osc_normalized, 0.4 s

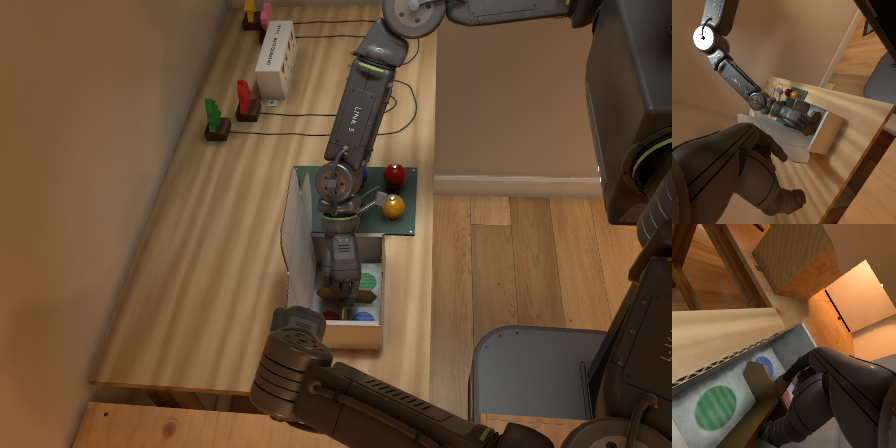R 490 64 49, 18 5 -98, -28 96 0, 37, tips 12 5 104, 13 73 105, 5 36 63, -8 34 55, -18 33 50. L 508 301 260, 34 -4 -94, 12 99 0, 24, tips 13 -14 104, 13 -65 105, 5 -36 62, -9 -34 56, -18 -32 50. Base. Camera 344 646 983, 15 -61 -78, -99 -12 -10

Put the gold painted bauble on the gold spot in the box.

[-0.015, -0.013, 0.175, 0.001, -0.011, 0.033, 0.08, 0.000, 0.000, 0.000, 0.000, 0.000, 0.000, 0.000, 0.000, 0.000, 0.000, 0.000, 0.000, 0.000, 0.000, 0.000, 0.000, 0.000, 0.000, 0.000, 0.000, 0.000, 0.40, 0.000, 0.000, 0.000, 0.000, 0.000, 0.000, 0.000, 0.000, 0.000, 0.000, 0.000, 0.000, 0.000, 0.000, 0.000, 0.000, 0.000, 0.000]
